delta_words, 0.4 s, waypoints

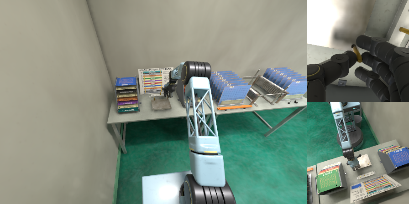R 162 781 944, -8 98 18, -36 -20 91, 5, tips 0 -14 175, 30 6 177, 0 15 179, -30 6 177. Base. Head -6 43. Camera 877, 0 68 73, 100 0 0

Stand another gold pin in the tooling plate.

R right 1 down 9 near 1 tipleft 1 close 5t500505498i500501500m500491497r500501500 B500500500
